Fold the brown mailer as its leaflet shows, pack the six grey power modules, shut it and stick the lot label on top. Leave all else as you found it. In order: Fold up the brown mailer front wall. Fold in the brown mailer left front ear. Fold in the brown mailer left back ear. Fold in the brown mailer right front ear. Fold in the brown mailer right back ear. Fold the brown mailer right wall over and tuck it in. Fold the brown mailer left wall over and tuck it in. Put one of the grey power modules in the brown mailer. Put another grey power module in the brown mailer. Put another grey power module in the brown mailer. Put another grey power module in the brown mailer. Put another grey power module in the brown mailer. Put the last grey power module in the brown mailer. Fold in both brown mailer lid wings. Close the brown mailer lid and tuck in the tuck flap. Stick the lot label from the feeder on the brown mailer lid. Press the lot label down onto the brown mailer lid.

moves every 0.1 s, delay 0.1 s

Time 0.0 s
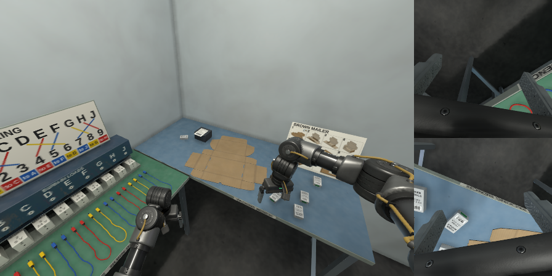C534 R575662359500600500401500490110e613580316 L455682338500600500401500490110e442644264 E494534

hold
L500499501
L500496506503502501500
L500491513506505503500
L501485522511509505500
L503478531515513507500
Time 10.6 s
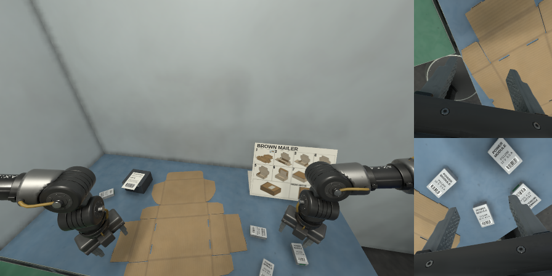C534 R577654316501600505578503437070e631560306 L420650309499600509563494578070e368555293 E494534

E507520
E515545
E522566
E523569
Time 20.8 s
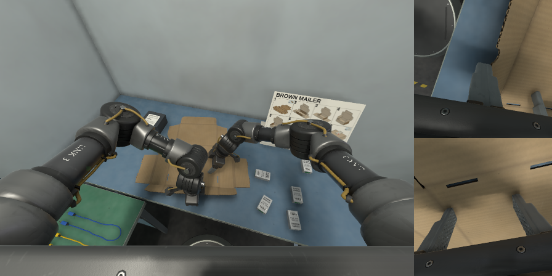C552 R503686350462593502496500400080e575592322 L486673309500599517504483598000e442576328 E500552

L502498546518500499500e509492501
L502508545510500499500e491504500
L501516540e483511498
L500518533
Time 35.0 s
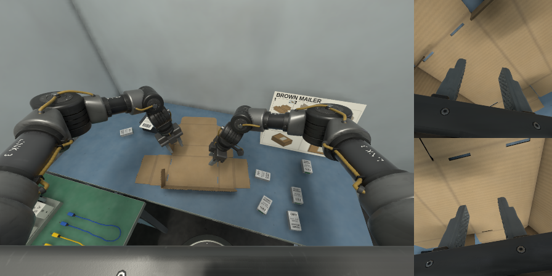C552 R506664343467595502497501400028e584577325 L463661356516599497571491570060e406573324 E500552

R524486449500501486500 L506513476491454498500
R524496451503501487500e494493503 L504523478494458494500
R522503454505500488500e488489506 L502530482496465492500
R522509456506500489500e479489507 L501534488498478494500
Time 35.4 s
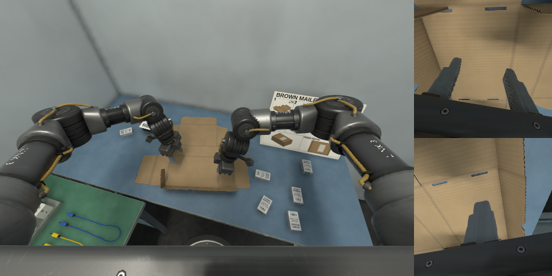C552 R515659323484599505495504400000e583573326 L465667347522598497518499598060e399584317 E500552

R521511459507501490500e469488508 L501535496499490497500
R521513460507501491500e459490507 L501535500
R521512463507501492500e452494504 L501533500
R514508476505500494500e465499502 L500526500
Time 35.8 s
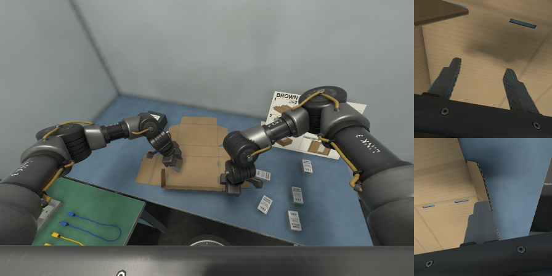C552 R523664307497599514495514401000e568569328 L465681345526597499504500600060e401593314 E500552

R505503490e484500501 L499517500
L499512500
L500512500
L500513500
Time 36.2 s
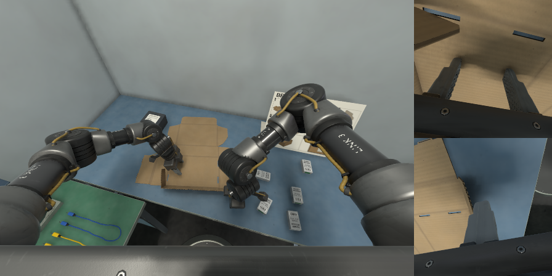C552 R526665303501598518496518402000e564570329 L465686346526597499504500600060e402595314 E500552

hold
hold
hold
hold
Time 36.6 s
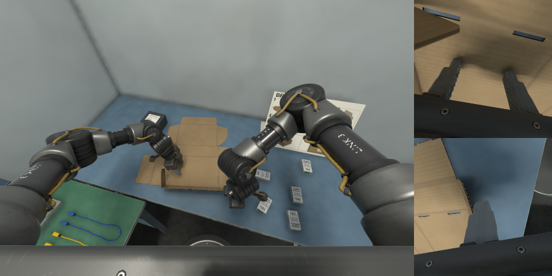C552 R526665303501598518496518402000e564570330 L465686346526597499505500600060e402595314 E500552

R500500503
R500501504
R500501504
hold
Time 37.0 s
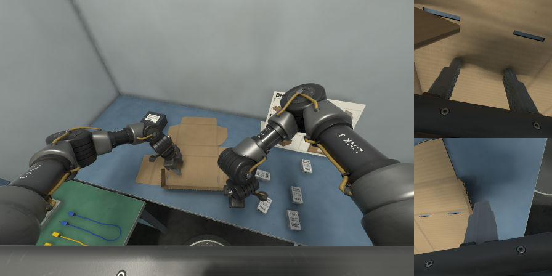C552 R526665304501598518496518402000e564570330 L465686346526597499504500600060e402595314 E500552

hold
R501516506504500500500
R503532511508500500500
R504540513510500499500
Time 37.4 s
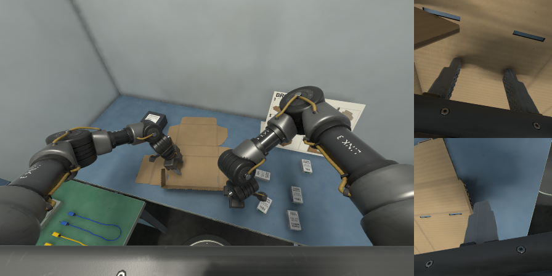C552 R526671305501597523496523403000e564575328 L465686346526597499504500600060e402595314 E500552

R504536515509500499500
R503526520507500500500e507518494
R504514527e517503499
R502504530e522498500
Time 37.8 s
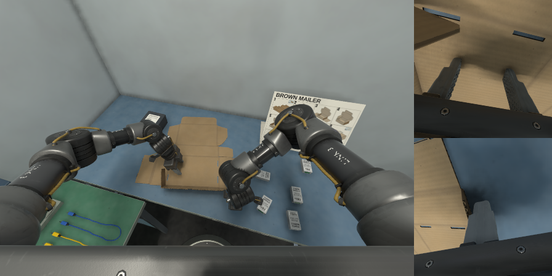C552 R528682312502595532496532405000e566583326 L465686346526597499504500600060e402595315 E500552

R501501530e524500499
R498498529e517497500
R495496529
R491495528499501500500
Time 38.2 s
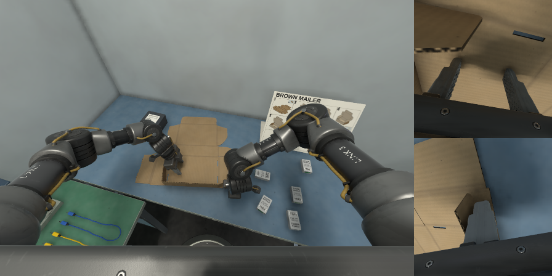C552 R527681322501595532496532405000e572582326 L465686346526597499504500600060e402595314 E500552

R486495526498500500500
R478494523496500501500
R470493519494500501500
R463491511490500501500
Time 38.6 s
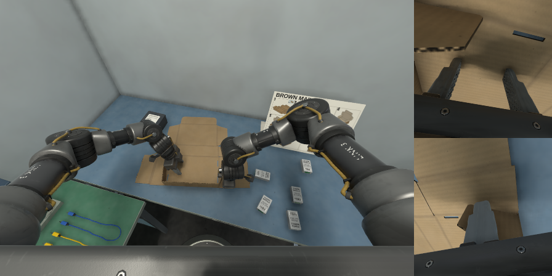C552 R521678331501596529496529404000e571579327 L465686346526597499504500600060e402595314 E500552

R458491502488500500500
R459494490487500500500e465496500
R463499481489500500500e467500498
R471504476491500501500
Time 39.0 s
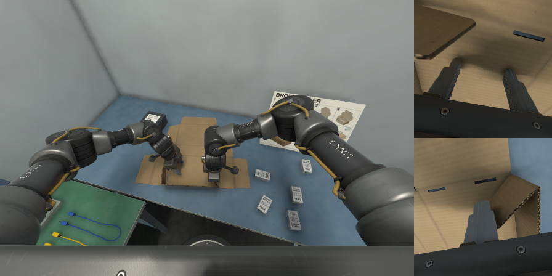C552 R504675328501599512496512401000e556577327 L465686346526597499504500600060e402595314 E500552

R480507476493500501500
R489506484
R497502497498500500500
R504496513497500500500
